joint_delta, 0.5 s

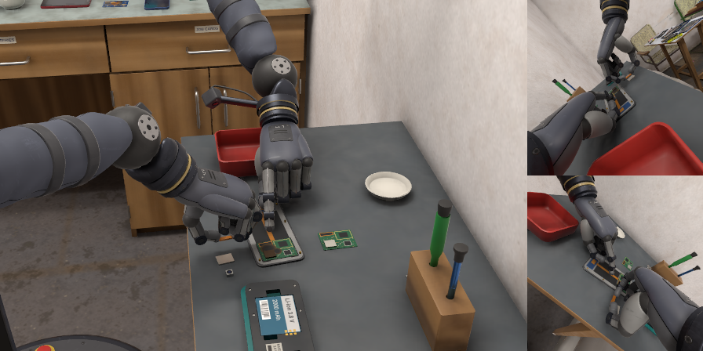R joints 19 46 -70 108 -1 -48 61, 407 -146 896, 4 1 -100, 95 32 4, 5, tips 18 32 107, 18 59 109, 7 45 63, -10 43 56, -22 41 51. L joints 44 20 -92 60 -35 25 75, 466 -40 867, 5 -37 -93, -14 92 -37, 0, tips 32 -78 94, 29 -110 122, 5 -41 64, -10 -38 59, -22 -37 55. Torso joints 920. Base. Camera 509 -868 1489, -6 83 -56, 100 7 -1

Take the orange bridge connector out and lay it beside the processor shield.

R492494493478481517514495t500504497i502492495m500500500r500500500l501499500 L507494483492493491512500t500500500i498515504m500500500r500500501l500500500 B500500500
